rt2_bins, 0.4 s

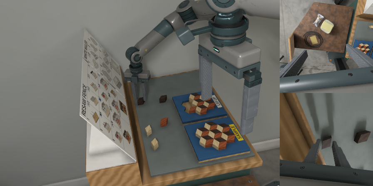R 563 -633 50, 0 0 -100, -74 67 0, 39. L 646 197 550, 0 0 -100, 0 -100 0, 128. Base. Camera 965 610 955, -26 -79 -56, -91 39 -13

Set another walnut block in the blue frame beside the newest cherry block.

0 128 128 128 128 128 129 227 128 128 128 128 128 128 0 128 128 128
